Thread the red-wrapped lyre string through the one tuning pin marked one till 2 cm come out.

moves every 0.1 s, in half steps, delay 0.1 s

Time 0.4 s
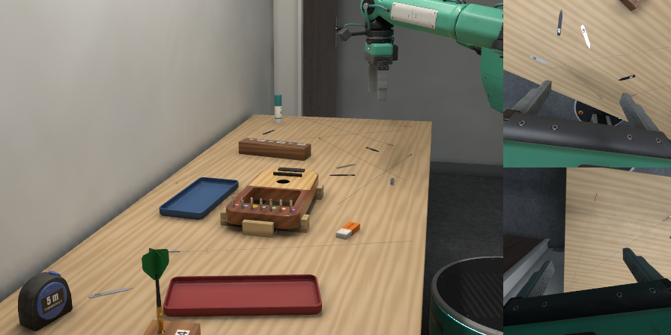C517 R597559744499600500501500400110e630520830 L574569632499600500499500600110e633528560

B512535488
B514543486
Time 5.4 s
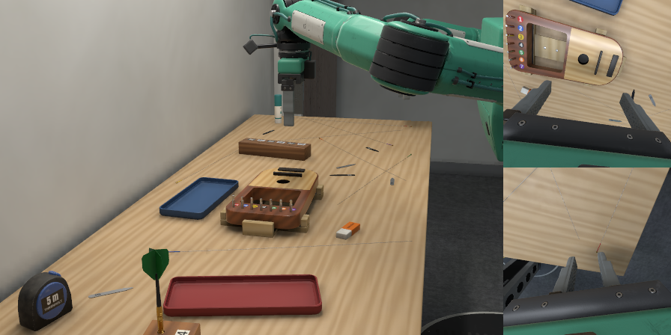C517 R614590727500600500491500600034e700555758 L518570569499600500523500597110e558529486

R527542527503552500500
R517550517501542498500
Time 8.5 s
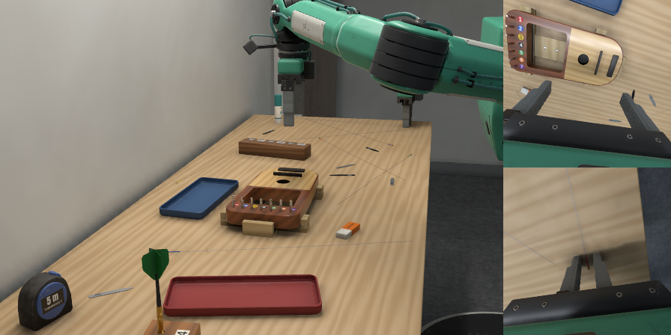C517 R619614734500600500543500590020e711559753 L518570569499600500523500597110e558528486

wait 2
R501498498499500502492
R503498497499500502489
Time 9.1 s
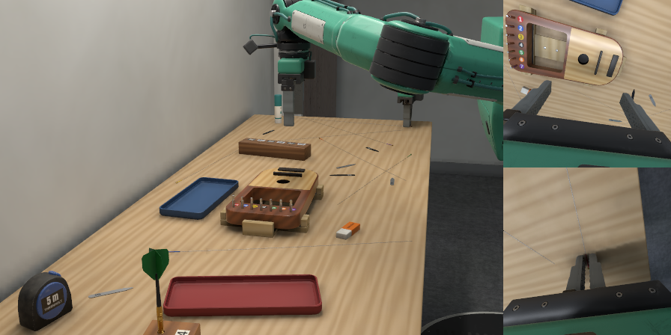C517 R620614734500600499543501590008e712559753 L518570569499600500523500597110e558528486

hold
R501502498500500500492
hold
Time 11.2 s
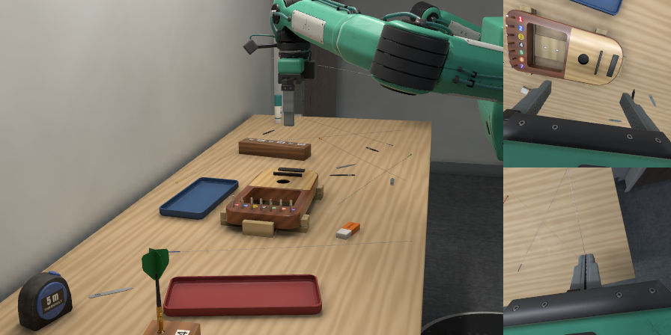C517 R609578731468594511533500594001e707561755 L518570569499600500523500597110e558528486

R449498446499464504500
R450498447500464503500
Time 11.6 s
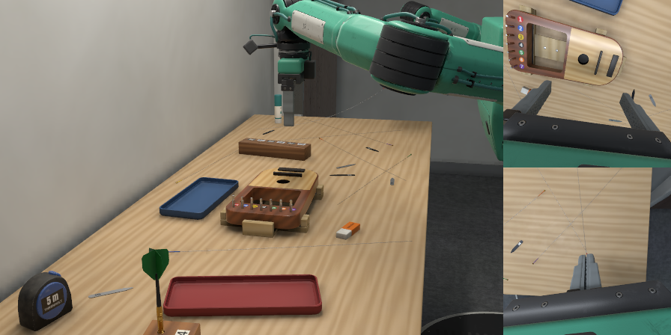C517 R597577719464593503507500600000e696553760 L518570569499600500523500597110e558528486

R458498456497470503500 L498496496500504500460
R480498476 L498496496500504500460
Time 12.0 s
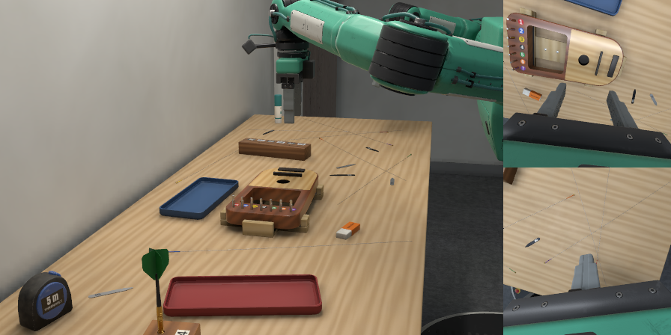C517 R589577711463593495487500599000e686548763 L518569569499600500525500597066e558528486

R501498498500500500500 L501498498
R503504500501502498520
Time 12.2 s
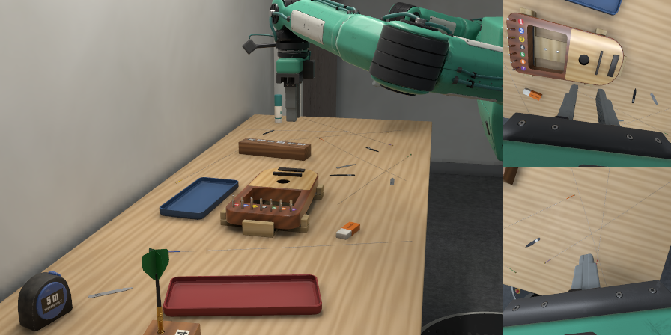C517 R589577711463593495487501599000e686548763 L518569569499600500525500597030e558528486

R512518502501508493500
R520534504501514486500
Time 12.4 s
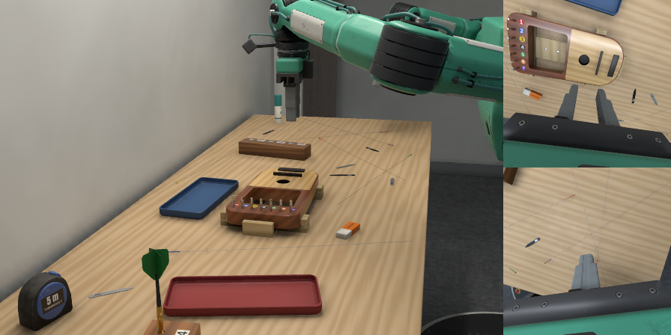C517 R589577711463593495487500599000e686548763 L518569569500600500525500597030e558528486

R527548504502518481500 L503498500
R532556505502522478500
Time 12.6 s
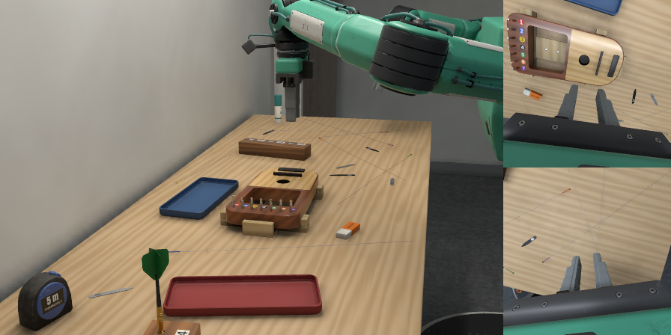C517 R590580711466594496491501600020e686548763 L517569569500600500525500597030e558528486

R532560505500524477500
R532560505499524476500
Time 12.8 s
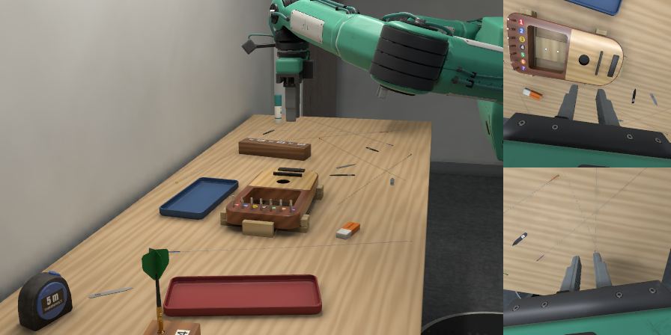C517 R594587712475597500501501600020e685548763 L518569569500600500525500597030e558528486

R530560504499522476500
R526556503499518479500
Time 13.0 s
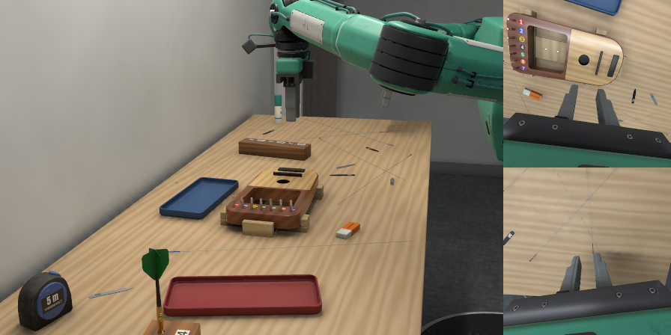C517 R597594713484599501510501600020e684548763 L518569569500600500525500597030e558528486

R520556501498512483500
R513552500497508487500
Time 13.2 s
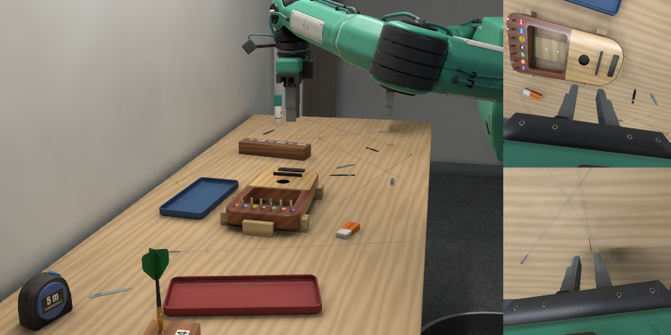C517 R600601713492600501517500599020e683548763 L518569569500600500525500597030e558528486

R508542499499504492500
R504530498499500494500
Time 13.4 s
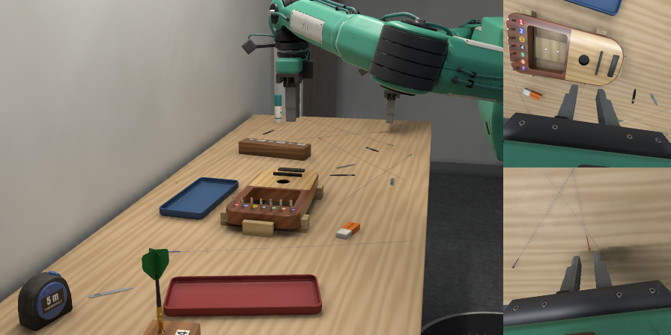C517 R601607714497600500520500598020e682548763 L518569569500600500525500597030e558528486

R501514498
R501502498500500500500
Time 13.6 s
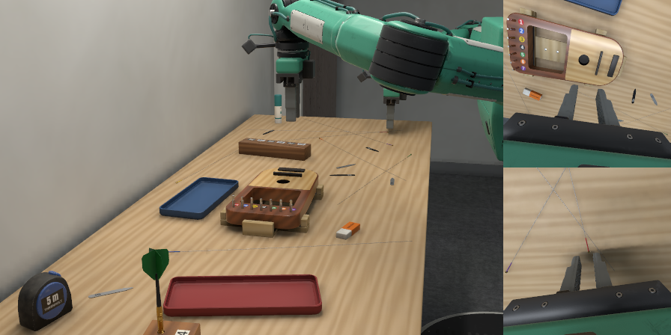C517 R601610714500600500520500598020e680548764 L518569569500600500525500597030e558528486

hold
R503498500
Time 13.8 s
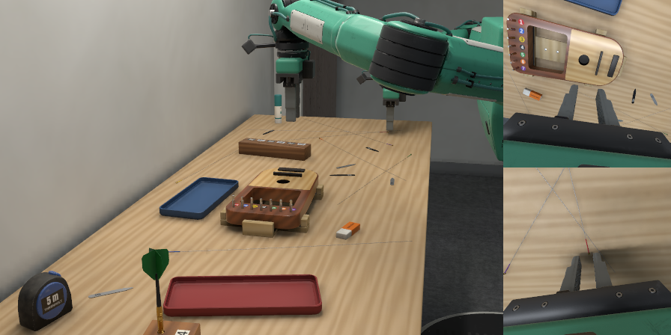C517 R601611714500600500520500598020e680548764 L518569569500600500525500597030e558528486

R501500498
R500506497
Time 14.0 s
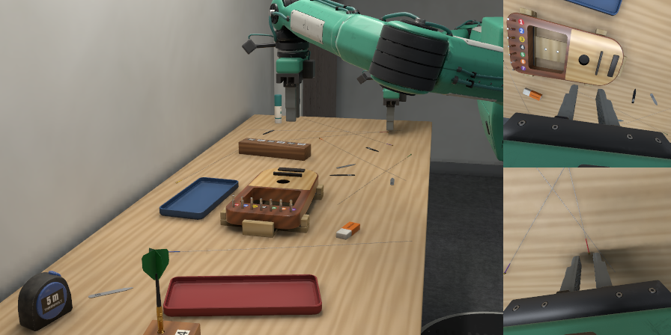C517 R601611714500600500520500598020e680548764 L518569569500600500525500597030e558528486

R500512497
R500512497
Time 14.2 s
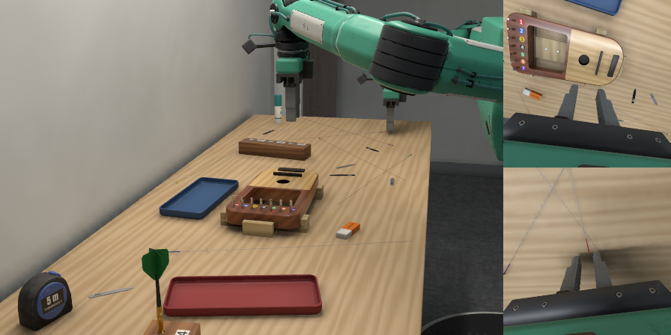C517 R601612713500600500520500598020e680548764 L518569569500600500525500597030e558528486

R501508498
R501504496
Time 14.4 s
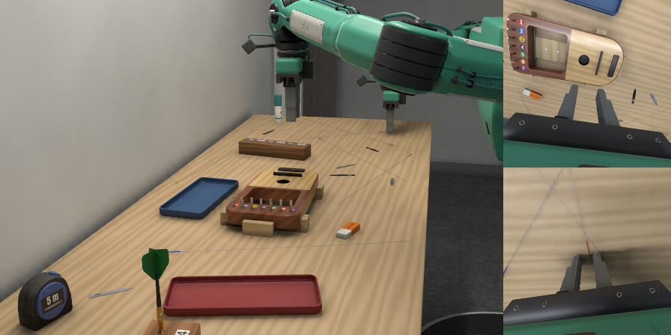C517 R601613713500600500520500598020e679549764 L518569569500600500525500597030e558528486

R500500490
R500498484
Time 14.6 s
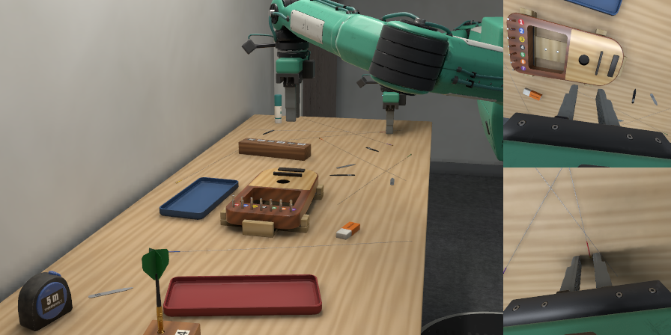C517 R601614713500600500520500598020e679549764 L518569569500600500525500597030e558528486

R499498482
R499498482
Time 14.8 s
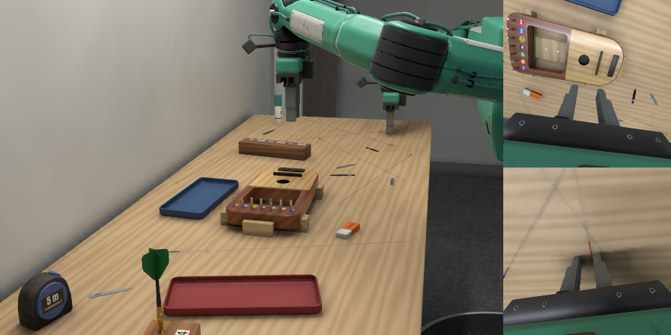C517 R601614712500600500520500598020e678548764 L518569569500600500525500597030e558528486

R498498483
R499498486
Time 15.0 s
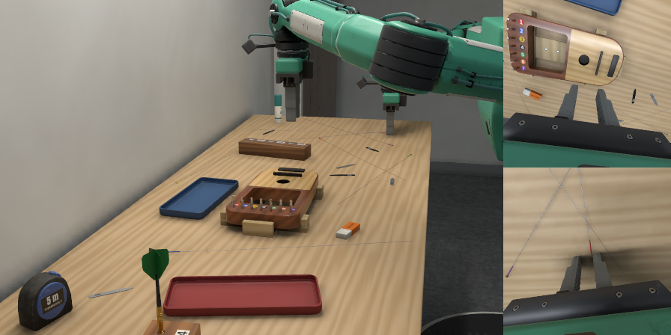C517 R601614710500600500520500598020e676548764 L518569569500600500525500597030e558528486

R498496493
R496492502500504500500
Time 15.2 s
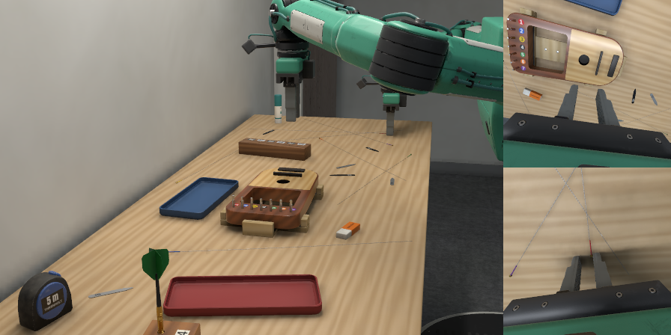C517 R600614708500600500520500598020e674548764 L518569569500600500525500597030e558528486

R491488508500506500500
R486488511500506500500
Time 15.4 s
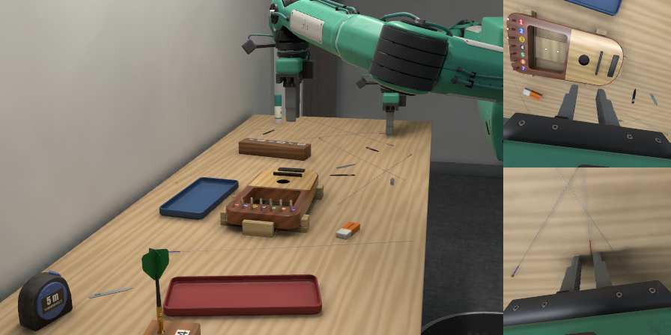C517 R600613708500600500521500598020e674548764 L518569569500600500525500597030e558528486

R483490512500506500500e487490500
R485494509
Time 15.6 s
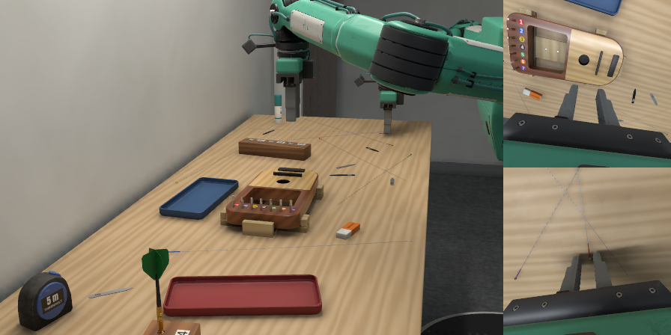C517 R598612709500600500523500597020e673548764 L518569569500600500525500597030e558528486

R490498502500502500500
hold
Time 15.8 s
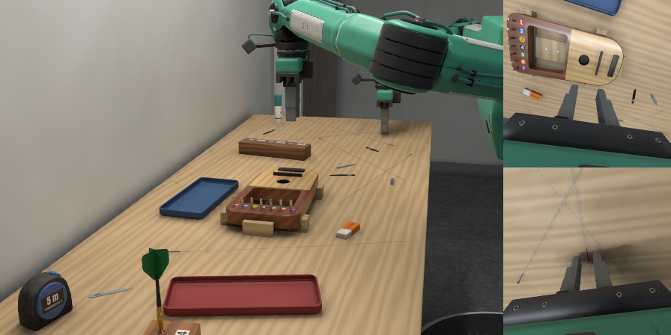C517 R596612711500600500525500597020e672546764 L518569569500600500525500597030e558528486

R500498500
hold
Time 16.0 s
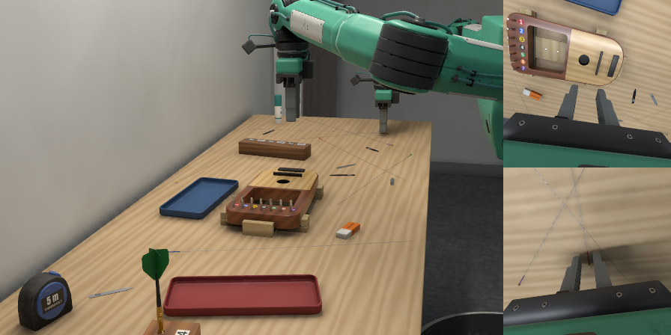C517 R595612711500600500525500597020e672546764 L518569569500600500525500597030e558528486

hold
R501500498502502501497
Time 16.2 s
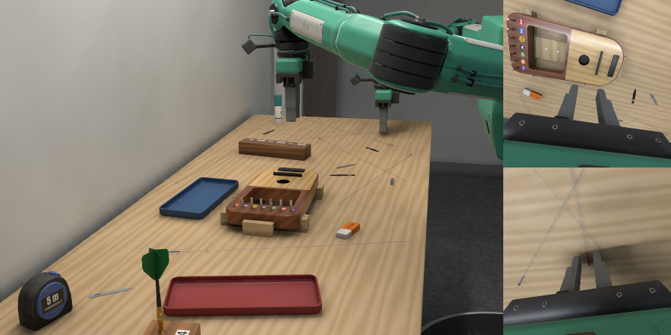C517 R595612711500600500525500597020e672546764 L518569569500600500525500597030e558528486

R502504501502504501500
R502506501500506500500
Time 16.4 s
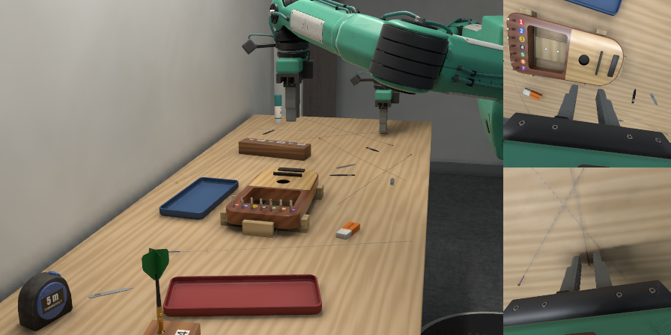C517 R595612711500600500526500597018e672546764 L518569569500600500525500597030e558528486

R502508501
R500508500
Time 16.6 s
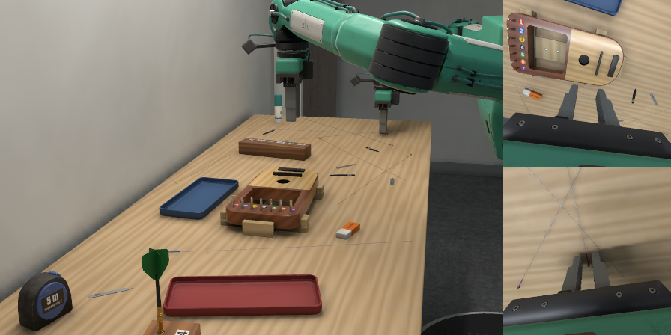C517 R595613711500600500528500596017e672547764 L518569569500600500525500597030e558528486

R501508498
R501506498
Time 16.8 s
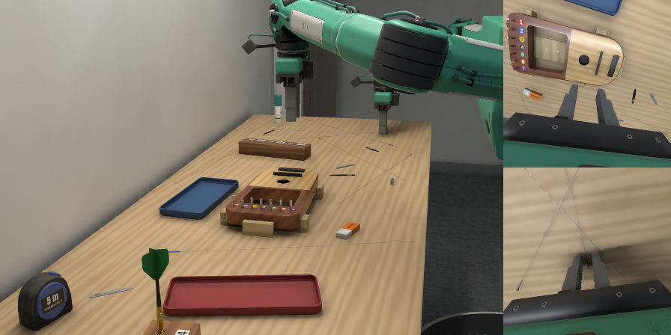C517 R595614711500600500529500596017e672547764 L518569569500600500525500597030e558528486

R501498498
R503498500
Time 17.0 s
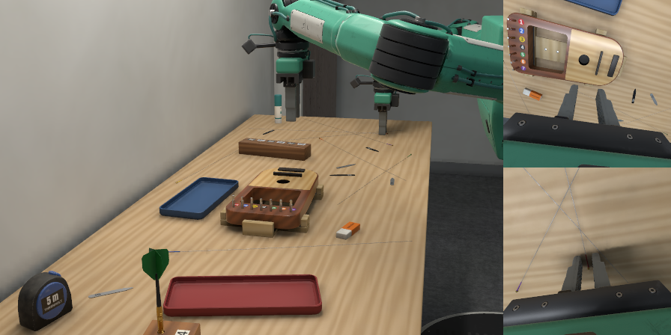C517 R595614711500600500529500596017e672547764 L518569569500600500525500597030e558528486

hold
hold
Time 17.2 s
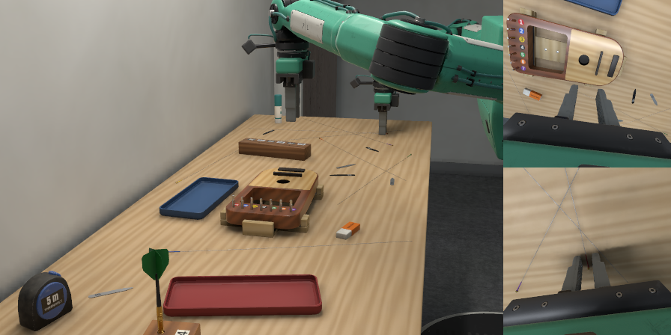C517 R595614711500600500529500596017e672547764 L517569569500600500525500597030e558528486

hold
hold
R501498498500500500495
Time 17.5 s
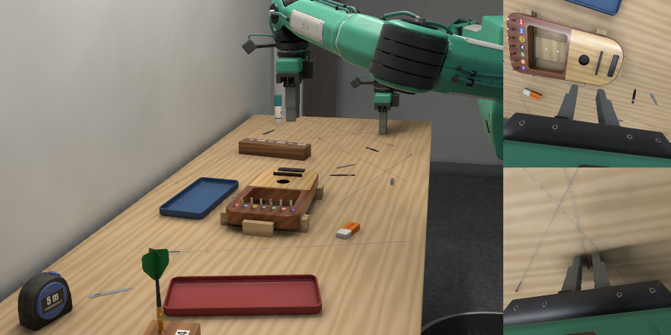C517 R595614711500600500529500596017e672547764 L518569569500600500525500597030e558528486

hold
hold
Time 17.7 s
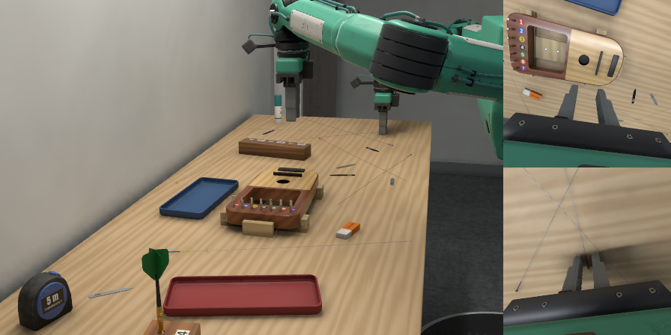C517 R595614711500600500529500596012e672547764 L518569569500600500525500597030e558528486

R504498498
R504498498502500501497
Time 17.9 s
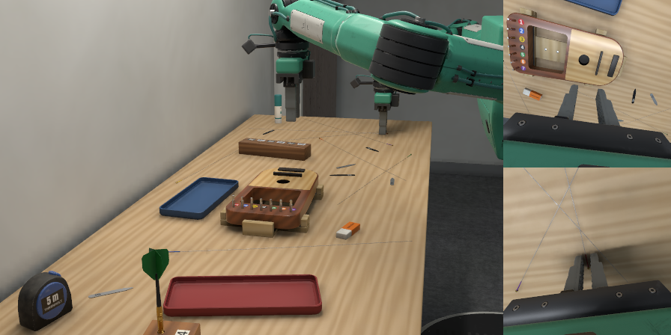C517 R595614711500600500529500596012e672547764 L518569569500600500525500597030e558528486

R501500498
R500502500
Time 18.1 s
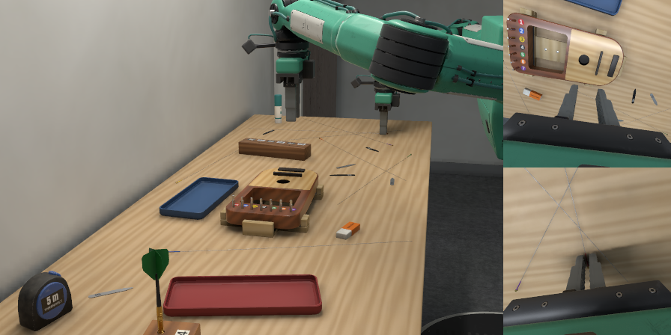C517 R596614711500600501529500596008e672547764 L518569569500600500525500597030e558528486

hold
hold
R500502500500500500492
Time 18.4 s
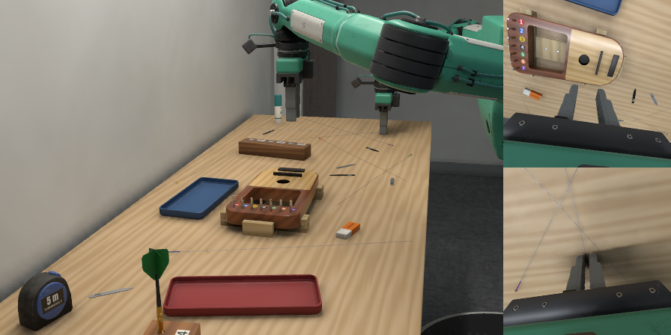C517 R596614711500600500529500596008e672547764 L518569569500600500525500597030e558528486

hold
hold
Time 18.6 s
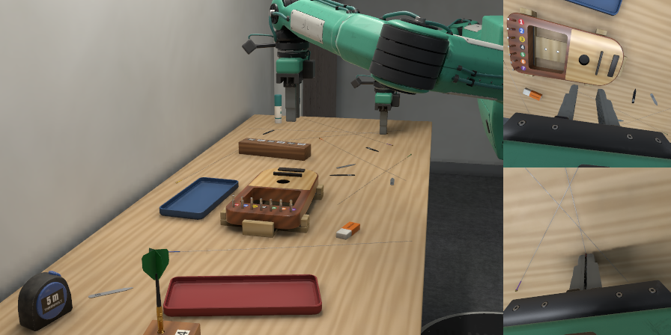C517 R596614711500600500529500596001e672547764 L518569569500600500525500597030e558528486

hold
R501496498
R501486498
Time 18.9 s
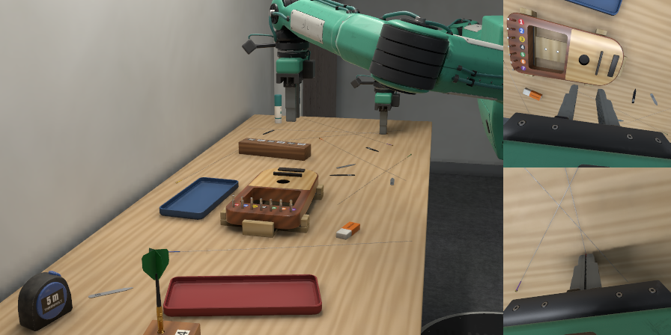C517 R596614711500600500528500596001e672547764 L518569569500600500525500597030e558528486

R501472498501498506500
R500460497501496511500
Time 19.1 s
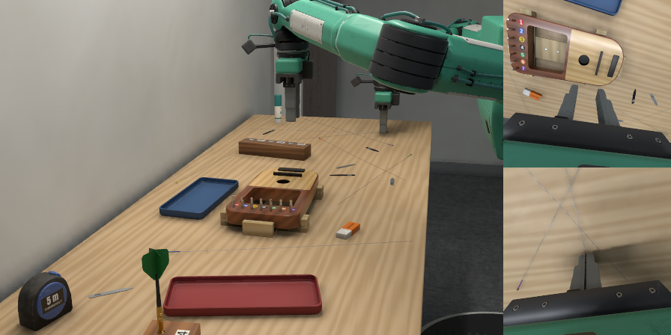C517 R595612711499600500528500596001e672547764 L517569569500600500525500597030e558528486

R497452497503494518500
R493448497507494523500
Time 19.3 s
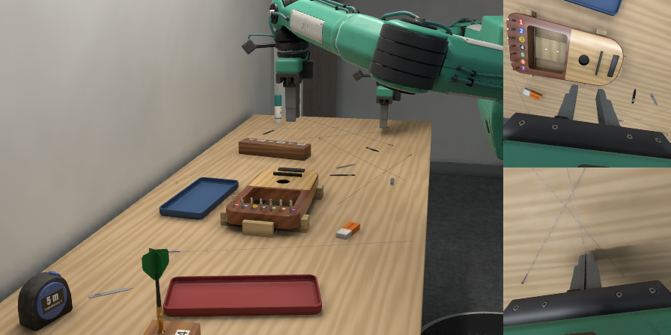C517 R595609711496600501527500596001e674547764 L518569569500600500525500597030e558528486

R491444492509492528500
R486442489507486529500
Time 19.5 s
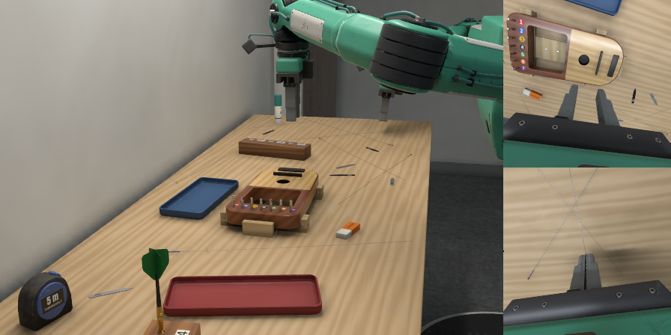C517 R594602711484599504524500597001e678547764 L518569569500600500525500597030e558528486

R478448482504478527500
R472460477501472521500
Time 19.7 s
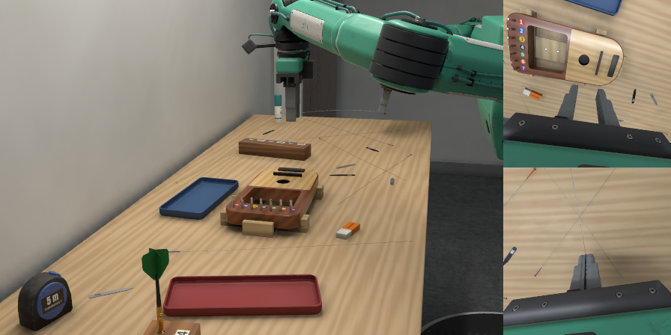C517 R593597710476597505520500598001e681547763 L518569569500600500525500597030e558528486

R469472472501468514500
R467482471501466508500
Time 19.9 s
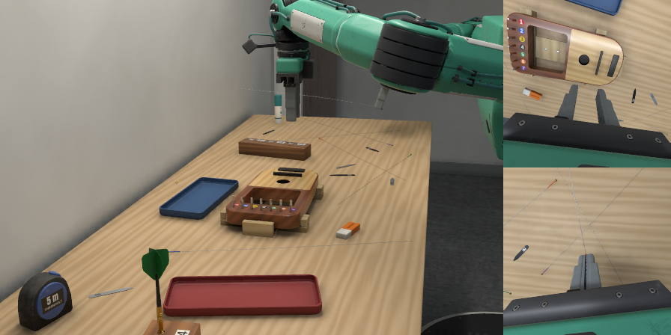C517 R589592707467594502507500600001e681547763 L518569569500600500525500597030e558528486

R467490471499464507500
R468492469499464504500 L501498498500502500500
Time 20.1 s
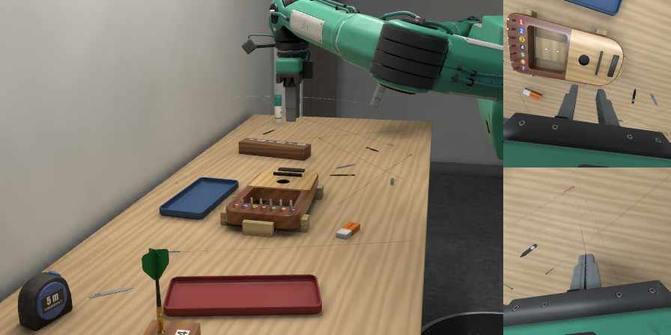C517 R585591704464593498494500600001e678546764 L517569569500600500525500597030e558528486

R465492467497464503500 L495494493500510500500
R459494465497464503500e450482501 L487492487500518500500
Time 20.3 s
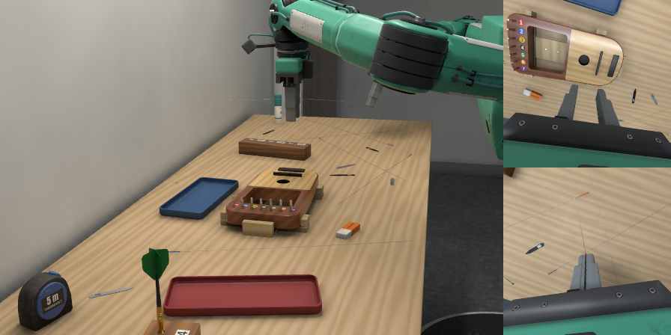C517 R582590700464593493480500598001e675545764 L517569569500600500527500596030e558528486

R453496462499464502500 L483490483500522500500
R449496459500464503500 L483488483500524500500
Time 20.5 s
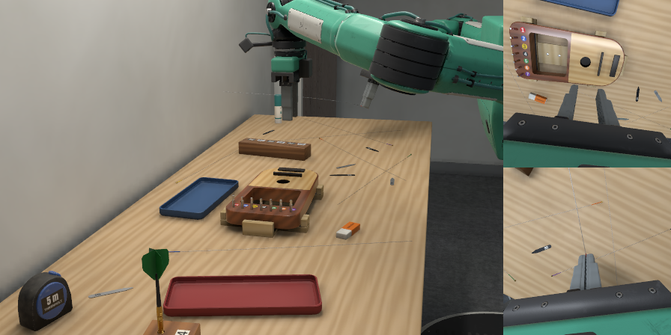C517 R577590697464593487467500594001e669543764 L515568567500600500534500594030e558528486

R442498453499462502500 L481488482500526500500
R435498450499462502500 L481488482500526500500
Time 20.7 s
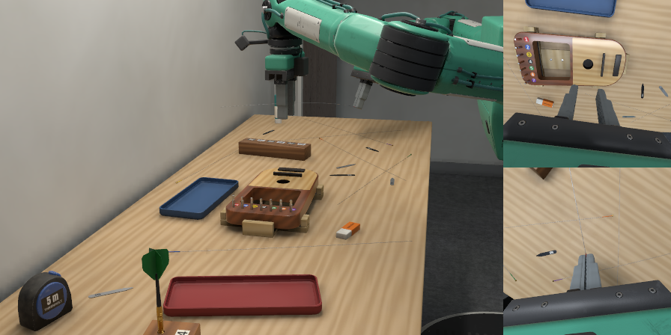C517 R572590693465592484458500591001e662541764 L514567566500600500540500592030e558528485

R426498448499464502500 L481488482500526500500
R420500446500464500500 L483490483500526500500
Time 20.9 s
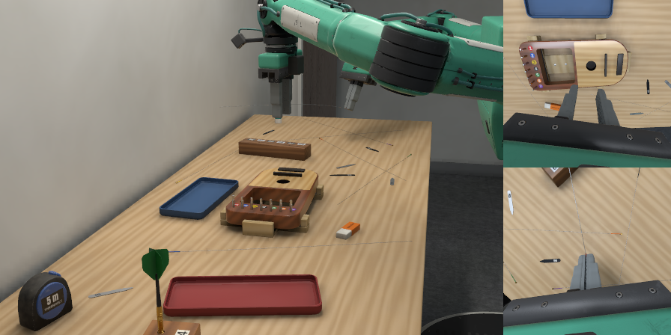C517 R563590687469592478442500581001e652539763 L511566564500600500551500586030e558529485

R416500442500464500500 L483490483500526500500
R414500441500464500500 L481490482500526500500e499498502
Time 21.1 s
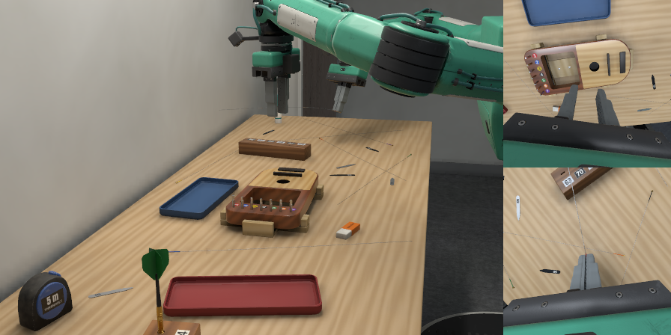C517 R554590681473593474431501573001e640538760 L509565562500600500560500580030e558529485

R414500441500466503500 L481490482500526500500e499496502
R414502441500466503500 L481490482500526500500e497498503
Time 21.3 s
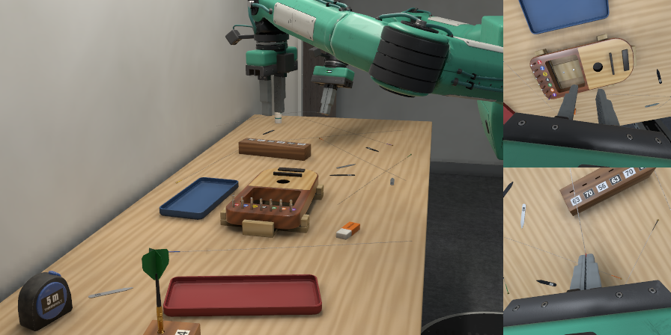C517 R547590676476593471424501565001e628537756 L507564561500600500565500576030e558529485

R414504441500466500500 L481490482498526499500e496502505
R413504442500468500500 L481492482498526499500e495502506
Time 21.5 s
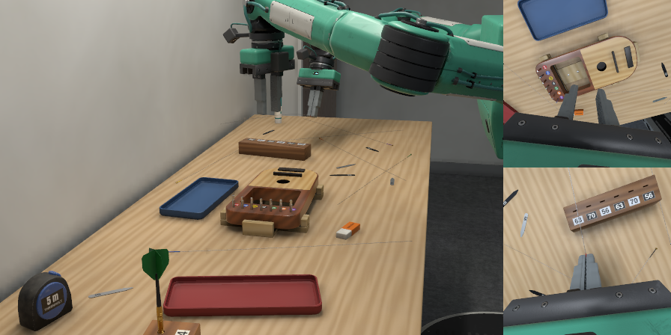C517 R537590670479593468416500555001e617537751 L505564559500600500573500569030e558528485

R413504442499470502500 L481494482498526499500e497496507
R413504442497470503500 L481494482498526499500e495496509
